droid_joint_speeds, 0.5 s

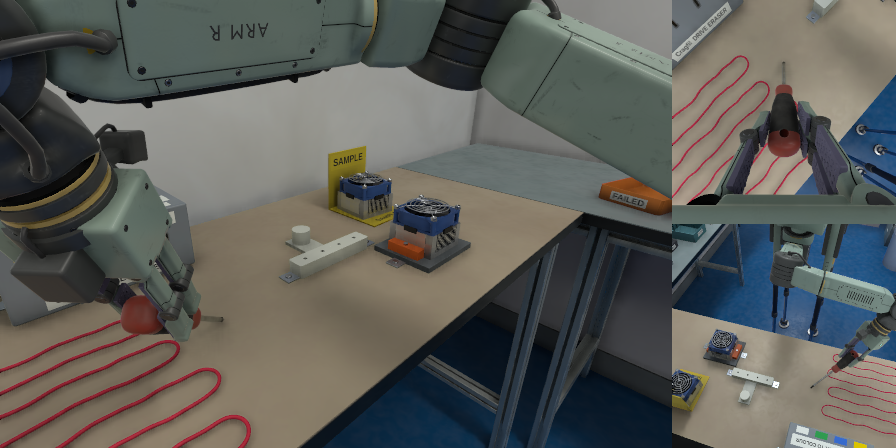R joints -3 114 -94 93 -85 106 136, 638 336 919, 33 -32 -88, -68 -73 1, 34. Torso joints 591. Base. Camera 314 400 1128, 71 -59 -40, -64 -77 1

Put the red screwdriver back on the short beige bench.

[-0.19, -0.15, -0.22, 0.05, -0.14, -0.08, 0.24, 0.77, 0.001, 0.000, 0.000, 0.000]
